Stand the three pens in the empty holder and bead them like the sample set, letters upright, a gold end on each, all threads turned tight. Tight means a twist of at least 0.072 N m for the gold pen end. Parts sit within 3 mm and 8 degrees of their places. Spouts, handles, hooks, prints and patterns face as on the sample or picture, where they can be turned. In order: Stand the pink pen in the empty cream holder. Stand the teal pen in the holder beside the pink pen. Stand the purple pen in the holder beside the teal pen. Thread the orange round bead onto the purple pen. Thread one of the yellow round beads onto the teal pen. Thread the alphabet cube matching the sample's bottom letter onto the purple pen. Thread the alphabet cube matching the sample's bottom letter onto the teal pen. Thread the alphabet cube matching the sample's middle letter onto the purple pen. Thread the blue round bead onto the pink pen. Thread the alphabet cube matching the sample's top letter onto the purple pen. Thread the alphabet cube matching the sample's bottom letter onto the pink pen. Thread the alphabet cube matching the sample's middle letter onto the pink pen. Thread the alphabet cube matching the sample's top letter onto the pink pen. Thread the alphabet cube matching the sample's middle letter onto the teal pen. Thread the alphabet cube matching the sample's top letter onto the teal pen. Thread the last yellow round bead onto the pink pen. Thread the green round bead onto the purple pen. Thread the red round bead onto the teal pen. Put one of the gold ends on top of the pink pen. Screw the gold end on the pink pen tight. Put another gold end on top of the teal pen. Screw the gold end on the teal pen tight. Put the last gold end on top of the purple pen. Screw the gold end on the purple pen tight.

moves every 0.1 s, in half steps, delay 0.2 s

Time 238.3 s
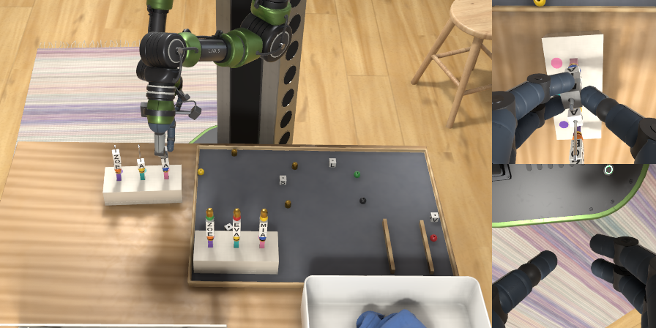C547 R448899686499600500438500421027t500477645i512522647m488522647e446763698 L462785533500600502492502400007t500513645i512492645m488487647e518762608

L502502502t500503500i500496500m500496500
Lt500504500i500495500m500496500
Lt500506500i500492501m500495500
Li500492501
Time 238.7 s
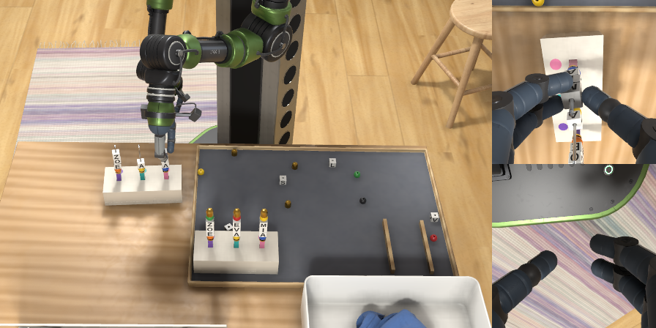C547 R448899686499600500438500421027t500477645i512522647m488522647e446763698 L462786533500600502492502400011t500516645i512490645m488485647e519762608

hold
hold
hold
Li500499500
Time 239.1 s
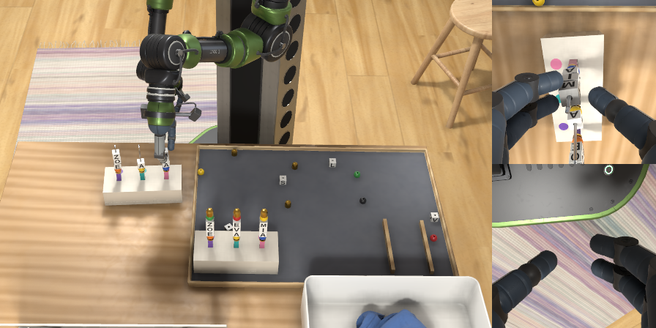C547 R448899686499600500438500421027t500477645i512522647m488522647e446763698 L462786533500600502492502400023t500521645i512482646m488480647e519762608

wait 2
L502506502500496500500
L502510502498490500500
L501518504498482500500
L501522504498474500500t500501500m500501499
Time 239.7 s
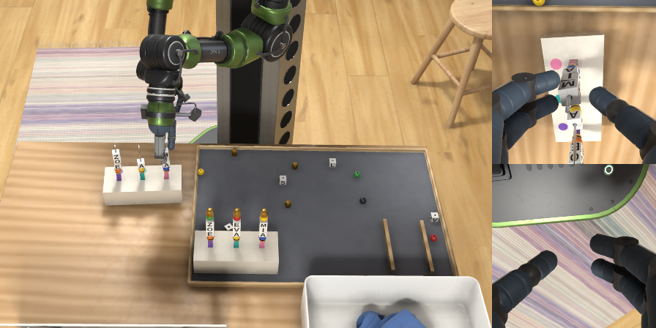C547 R448899686499600500438500421027t500477645i512522647m488522647e446763698 L462786533500600502493502400025t500522645i512480646m488480647e519762608

L501522504498476500500t500497500i500502500m500503499
L502518502498480500500t500499500i500501500m500501500
Lt500498500i500502500m500502500
L502506502t500500501i500500501m500499500
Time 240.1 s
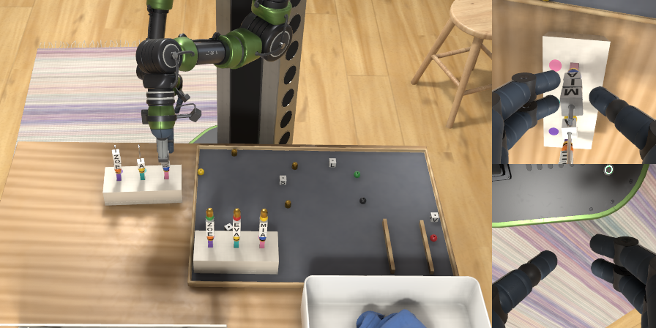C547 R448899686499600500438500421027t500477645i512522647m488522647e446763698 L462790534500600500507500400023t500521645i512481646m488481646e519762609

hold
Li500499500m500499500
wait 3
Lt500494499i500505500m500504500
hold
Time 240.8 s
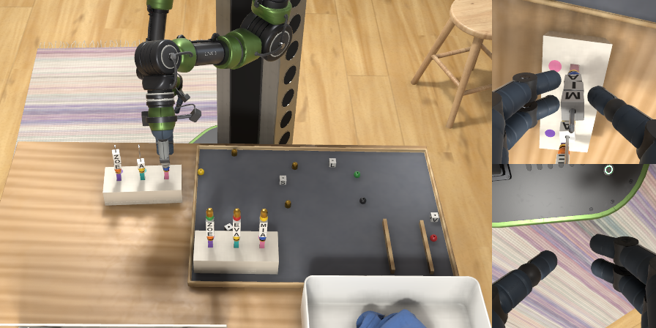C547 R448899686499600500438500421027t500477645i512522647m488522647e446763698 L462791534500600500510500401022t500520646i512481647m488481646e519762609

Lt500494499i500505500m500504500
Lt500495500i500505500m500504500
Lt500501500i500501500m500504500
Lt500499500m500501500
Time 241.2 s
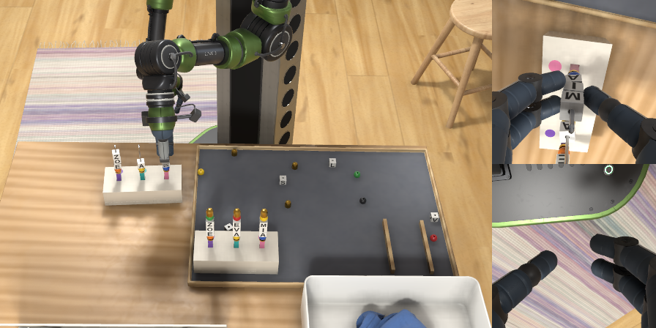C547 R448899686499600500438500421027t500477645i512522647m488522647e446763698 L462791534500600500510500401013t500515645i512485647m488484646e519762609

Lt500496498i500503498m500502499
Lt500493497i500504498
Lt500494498m500503499
Li500505499
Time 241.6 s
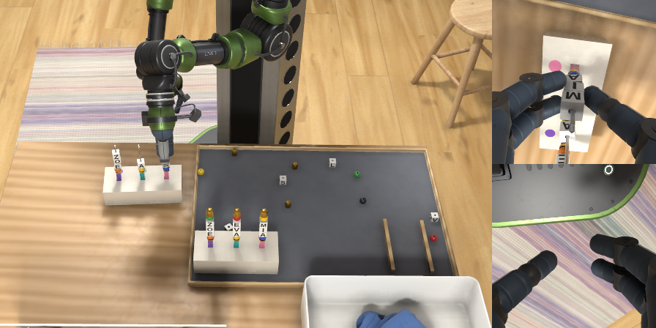C547 R448899686499600500438500421027t500477645i512522647m488522647e446763698 L462791534500600500510500401012t500515645i512485647m488485647e519762609

Lm500504499
hold
L502500500500498502500
L502500500500492502500
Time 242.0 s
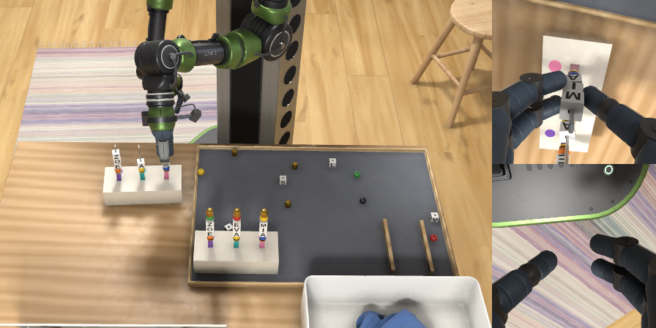C547 R448899686499600500438500421027t500477645i512522647m488522647e446763698 L462791534500600500510500401011t500514645i512486647m488485647e519762609

L502500500500488500500
L500502502500486500500
L500502502500490500500
L502502502500494500500
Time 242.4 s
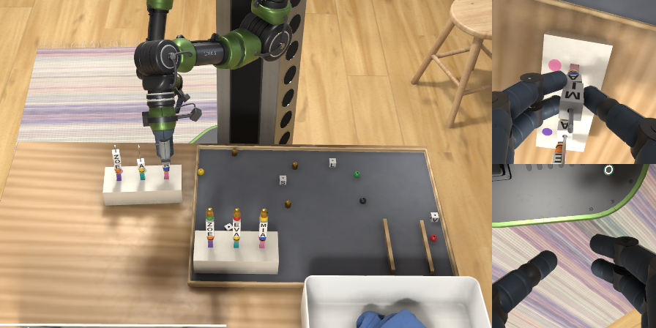C547 R448899686499600500438500421027t500477645i512522647m488522647e446763698 L462790534500600500515500401011t500514645i512486647m488485647e518762609

Lt500498499i500502499m500502499
L502502500t500499500i500501500m500501500
Lt500502500i500498500m500498500
Lt500503500i500497500m500497500
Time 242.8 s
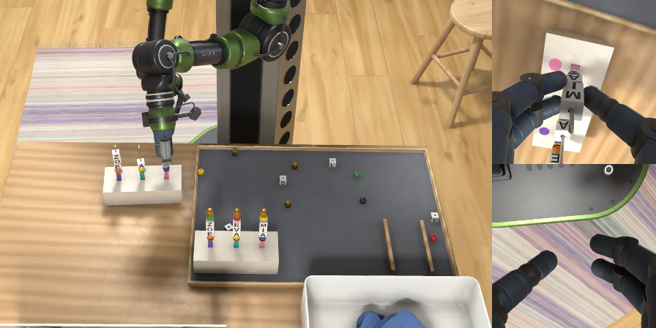C547 R448899686499600500438500421027t500477645i512522647m488522647e446763698 L462791534500600500519500402012t500514645i512485647m488485647e518762608

Lt500504500i500496500m500496500
Lt500506500i500495500m500495500
hold
hold
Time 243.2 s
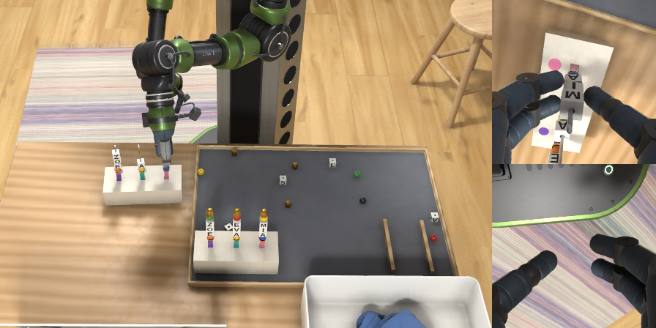C547 R448899686499600500438500421027t500477645i512522647m488522647e446763698 L462791534500600500519500402018t500518645i512482647m488482647e518762608

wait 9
L504500503
hold
hold
hold
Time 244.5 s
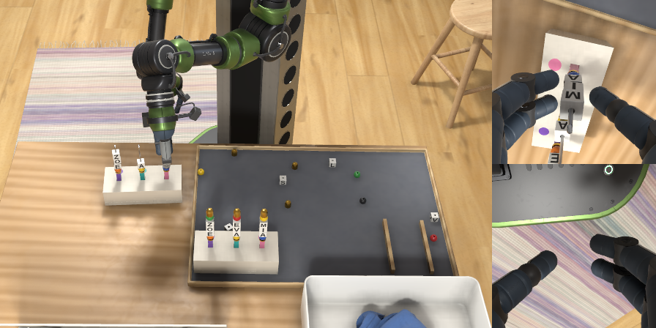C547 R448899686499600500438500421027t500477645i512522647m488522647e446763698 L462791534500600500519500402026t500522645i512479647m488479647e518762608

L500494500
L500482500
L500464500
L502452502
L502442502
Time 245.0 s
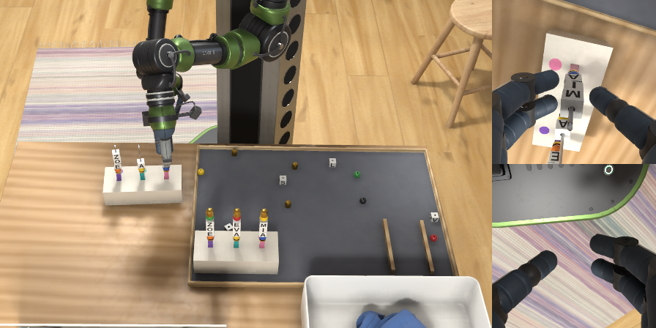C547 R448899686499600500438500421027t500477645i512522647m488522647e446763698 L462789534500600500519500402026t500522645i512479647m488479647e518762608

L500436500500498500500
L499434494499492506500
L499440485500484512500
L499456475498476518500
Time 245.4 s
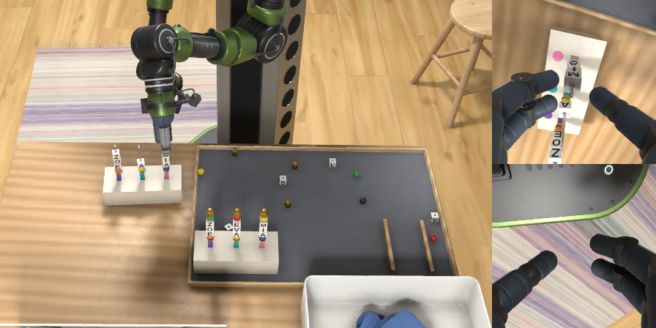C547 R448899686499600500438500421027t500477645i512522647m488522647e446763698 L462779534500600500519500402026t500522645i512479647m488479647e515761605

L498472469499470524500
L500486463499466526500
L500494461499464526500
L502498460499464526500
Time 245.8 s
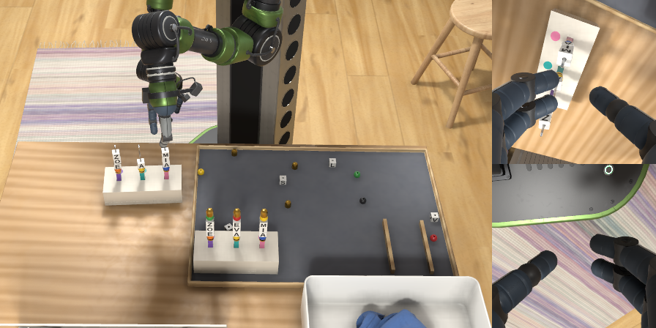C547 R448899686499600500438500421027t500477645i512522647m488522647e446763698 L461770530490599499532502405026t500522645i512479647m488479647e512760601

L502500460497464526500
L505502458497464526500
L507502458497464526500
L509502457498464528500
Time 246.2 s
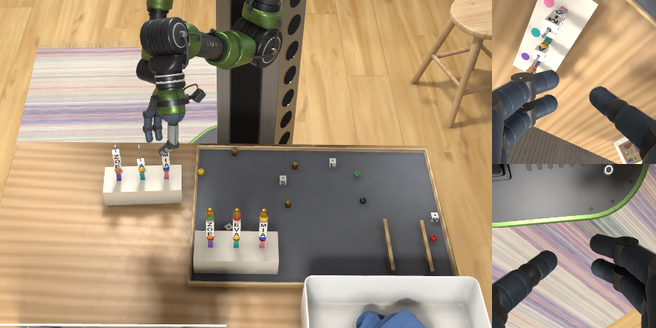C547 R448899686499600500438500421027t500477645i512522647m488522647e446763698 L461769522474596494551509415026t500522645i512479647m488479647e513759598

L513500456497464526500
L513498456497464526500
L515498456497464526500
L518498455497464526500
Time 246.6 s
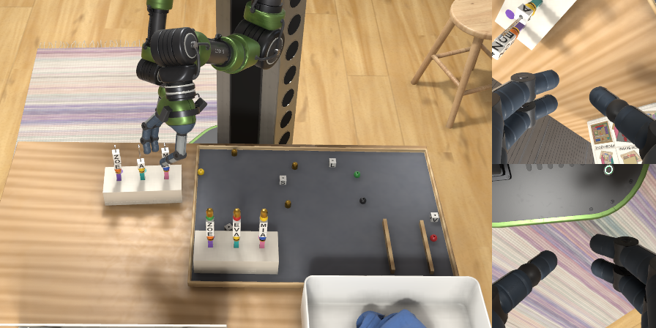C547 R448899686499600500438500421027t500477645i512522647m488522647e446763698 L462769514460591485567518428026t500522645i512479647m488479647e514759597

L522498455497464526500
L524496456497464526500
L526494454497464526500
L528494455497462524500
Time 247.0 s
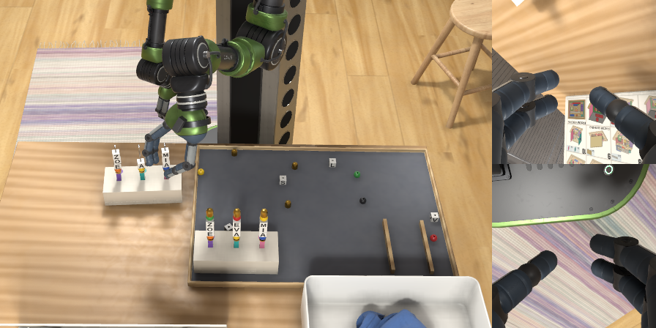C547 R448899686499600500438500421027t500477645i512522647m488522647e446763698 L464768505451583474578529445026t500522645i512479647m488479647e516759595

L530494455497462524500
L534494456497464524500
L536494456497464524500
L538494457497464526500
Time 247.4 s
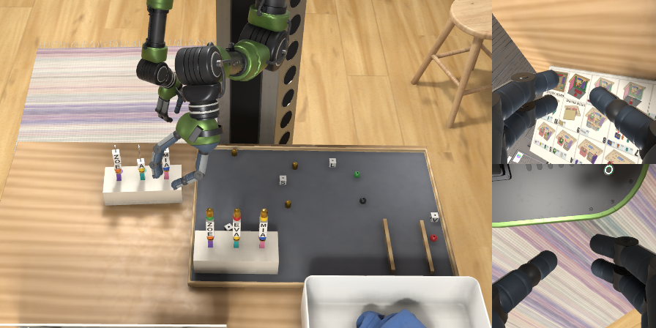C547 R448899686499600500438500421027t500477645i512522647m488522647e446763698 L469767496446574460584541463026t500522645i512479647m488479647e517759594

L540494457497462526500
L544494458497462524500
L547494459497462524500
L549494461497462524500
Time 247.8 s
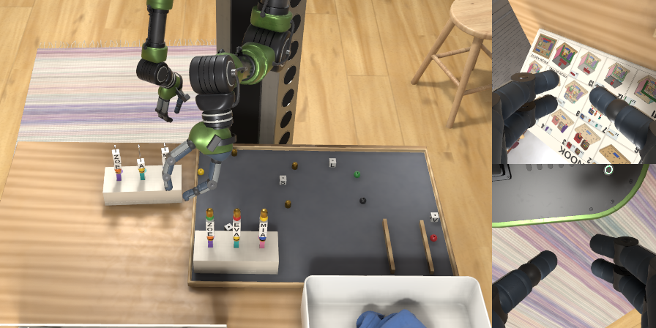C547 R448899686499600500438500421027t500477645i512522647m488522647e446763698 L475766487446565447582554482026t500522645i512479647m488479647e519759593

L551494464497462524500
L552496464497464524500
L556496465497464524500
L558496467497462524500
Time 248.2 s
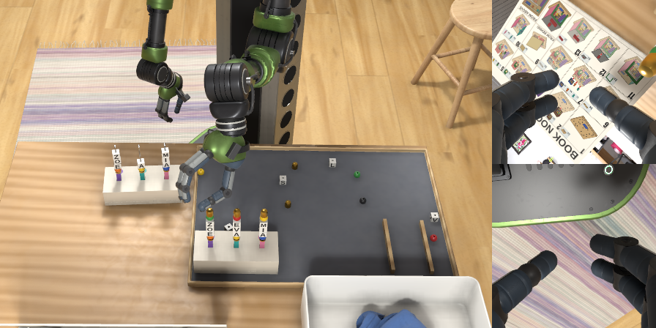C547 R448899686499600500438500421027t500477645i512522647m488522647e446763698 L484764479451556433575566500026t500522645i512479647m488479647e521759591

L559496470497462524500
L561498472497462524500
L563498474497462522500
L565498475497462522500
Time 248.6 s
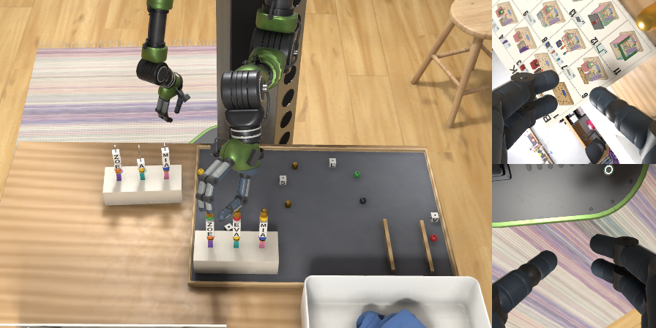C547 R448899686499600500438500421027t500477645i512522647m488522647e446763698 L494763472460548422562577515026t500522645i512479647m488479647e523758590

L566498477497462524500
L568500479495462523500
L567502481495462523500
L568502486497462522500
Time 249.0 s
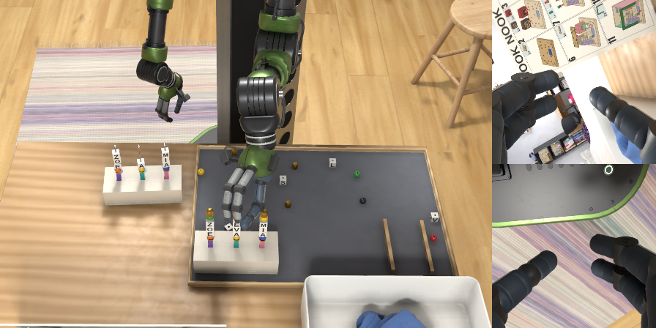C547 R448899686499600500438500421027t500477645i512522647m488522647e446763698 L506763467473542413545585527026t500522645i512479647m488479647e525758589

L570502488497462524500
L571502490497462524500
L573504491497462524500
L573506495497462522500
